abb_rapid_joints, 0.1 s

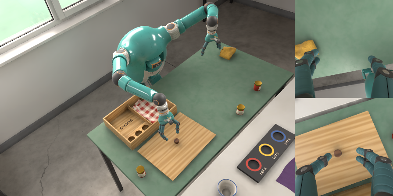R joints 127 62 -102 58 -78 65 -59, 739 -330 114, 40 -5 -91, -15 -99 -1, 62, tips 0 -40 145, 12 39 147, -12 39 147. L joints 112 103 -61 120 -65 100 -52, 393 331 169, 1 -1 -100, -17 -99 0, 124, tips 0 71 146, 12 -70 147, -12 -70 147. Torso joints 388. Base. Camera 1466 -831 1368, -61 33 -72, 59 80 -13
T_ROB_R: MoveAbsJ [126.6,62.2,-101.8,57.8,-78.2,65.1,-59.3], vmax, fine, tool0;
T_ROB_R: g_MoveTo 61.5;
T_ROB_R: Set_thumb [0.0,-39.7,145.4];
T_ROB_R: Set_index [11.5,38.8,146.7];
T_ROB_R: Set_middle [-11.5,38.9,146.6];
T_ROB_L: MoveAbsJ [112.1,102.8,-61.3,120.3,-65.3,100.4,-52.0], vmax, fine, tool0;
T_ROB_L: g_MoveTo 124.0;
T_ROB_L: Set_thumb [0.0,70.9,145.6];
T_ROB_L: Set_index [11.5,-70.1,146.7];
T_ROB_L: Set_middle [-11.5,-70.1,146.6];
Set_torso [388.1];
Set_base [0.0,0.0,0.0];

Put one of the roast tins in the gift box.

T_ROB_R: MoveAbsJ [126.7,62.2,-101.8,57.8,-78.3,65.2,-59.3], vmax, fine, tool0;
T_ROB_R: g_MoveTo 62.2;
T_ROB_R: Set_thumb [0.0,-40.6,145.4];
T_ROB_R: Set_index [11.5,39.4,146.7];
T_ROB_R: Set_middle [-11.5,39.3,146.6];
T_ROB_L: MoveAbsJ [112.0,102.9,-61.4,120.3,-65.3,100.3,-52.1], vmax, fine, tool0;
T_ROB_L: g_MoveTo 124.1;
T_ROB_L: Set_thumb [0.0,70.8,146.1];
T_ROB_L: Set_index [11.5,-70.4,147.0];
T_ROB_L: Set_middle [-11.5,-69.9,146.2];
Set_base [6.3,31.6,2.2];
